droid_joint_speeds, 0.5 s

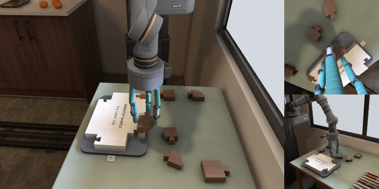R joints 29 -30 60 90 -8 35 -83, 604 -67 95, -1 1 -100, 96 -27 -2, 57. Torso joints 869. Base. Camera 1110 -109 567, -80 5 -60, 7 100 -1

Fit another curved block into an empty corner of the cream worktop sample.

[-0.03, 0.20, 0.20, -0.42, -0.07, 0.26, -0.24, 0.63, 0.000, 0.000, 0.000, 0.000]
